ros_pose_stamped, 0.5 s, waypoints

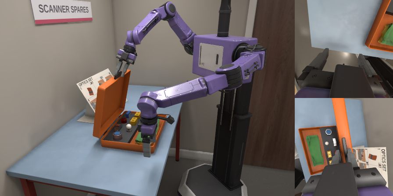R 633 -133 1155, 47 6 -88, 72 -60 34, 24. L 644 257 921, -3 -4 -100, -63 -78 5, 94. Base. Camera 979 974 1453, -39 -85 -36, -90 43 -2
right_pose: {position: {x: 0.6327, y: -0.1326, z: 1.1546}, orientation: {x: 0.865, y: 0.438, z: 0.230, w: 0.082}}
right_gripper: {position: 0.0244}
left_pose: {position: {x: 0.6436, y: 0.2572, z: 0.9213}, orientation: {x: 0.942, y: -0.334, z: -0.006, w: 0.022}}
left_gripper: {position: 0.0940}
base: {forward: 0.0000, left: 0.0000, turn_left: 0.000}

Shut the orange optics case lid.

right_pose: {position: {x: 0.5724, y: -0.0832, z: 1.1311}, orientation: {x: 0.840, y: 0.445, z: 0.264, w: 0.165}}
right_gripper: {position: 0.0457}
left_pose: {position: {x: 0.6443, y: 0.2569, z: 0.9216}, orientation: {x: 0.941, y: -0.338, z: -0.005, w: 0.019}}
base: {forward: -0.0005, left: 0.0000, turn_left: -0.001}
